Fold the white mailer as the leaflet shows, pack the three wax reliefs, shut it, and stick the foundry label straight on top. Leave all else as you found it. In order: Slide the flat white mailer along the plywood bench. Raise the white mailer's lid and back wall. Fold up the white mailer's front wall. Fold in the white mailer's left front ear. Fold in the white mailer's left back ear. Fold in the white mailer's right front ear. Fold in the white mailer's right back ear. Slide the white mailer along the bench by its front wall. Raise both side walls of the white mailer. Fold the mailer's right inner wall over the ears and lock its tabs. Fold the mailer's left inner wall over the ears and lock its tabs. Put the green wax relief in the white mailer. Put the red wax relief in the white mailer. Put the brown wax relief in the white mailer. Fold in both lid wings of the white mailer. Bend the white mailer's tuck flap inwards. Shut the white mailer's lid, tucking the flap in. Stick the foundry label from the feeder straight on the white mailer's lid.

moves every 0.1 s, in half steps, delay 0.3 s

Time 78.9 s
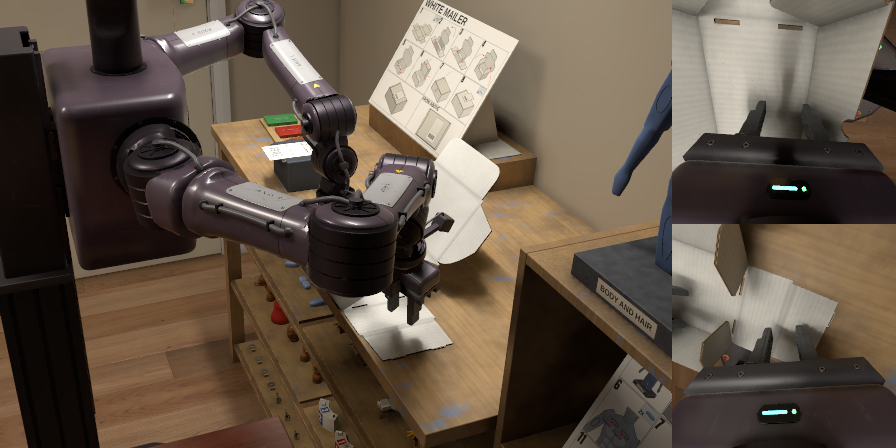C529 R529700535505596527568516429032e505617449 L503707578505599487407500464050e464611646

R450502450502530524500 L503450527499490502500
R453502454501528522500 L518404557499478504500
R469500472500518513500 L511392578498464506500
L497406588497452508500e429458551
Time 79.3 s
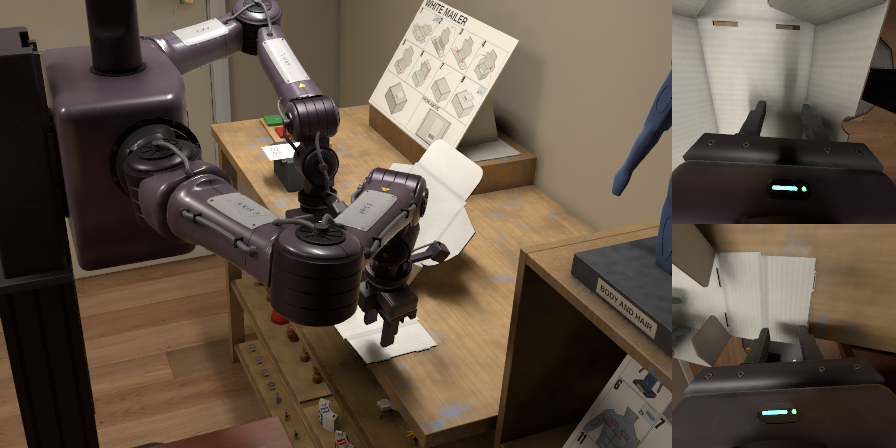C529 R518701524494596528546528415040e495620439 L496705577505599487407500464050e463610647

L483436598495438509500e416460551
L469464601494426511500e408484557
L456492601492418512500e405518558
R498498499500500500500 L448516600489414513500e400538554
